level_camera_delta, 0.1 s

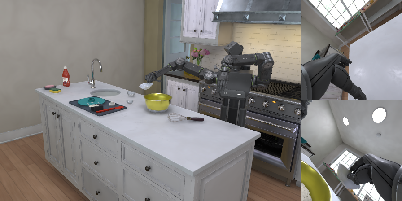R -4 506 2151, -20 52 -83, -6 -85 -52, 0, tips 13 39 102, 16 51 106, 2 47 104, -8 36 47, -18 35 43. L 475 436 1724, 0 100 0, 41 0 91, 81, tips 13 10 103, 18 -89 104, 3 -90 105, -11 -90 102, -24 -88 86. Base. Camera 711, 1 29 96, 100 -2 0

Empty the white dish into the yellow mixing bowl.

R507499495509500523500t503523487i501480491m502489493r500499500l501499501 L500500500
